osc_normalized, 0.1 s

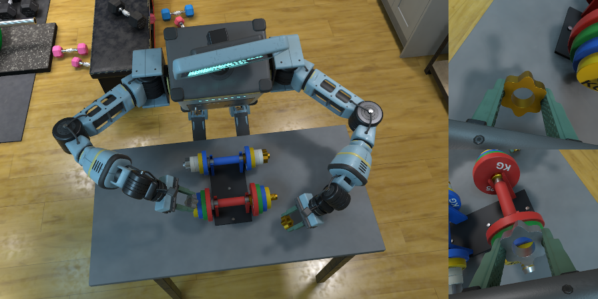R 510 -145 981, 7 70 -71, 98 -17 -8, 45. L 581 188 863, 9 -68 -73, -98 -19 6, 45. Base. Camera 982 -53 2151, -49 3 -87, 11 99 -2

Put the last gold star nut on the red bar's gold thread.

[-0.011, -0.039, -0.041, 0.097, -0.017, 0.020, 0.36, -0.041, 0.018, 0.014, -0.111, -0.020, -0.019, 0.36, 0.000, 0.000, 0.000]
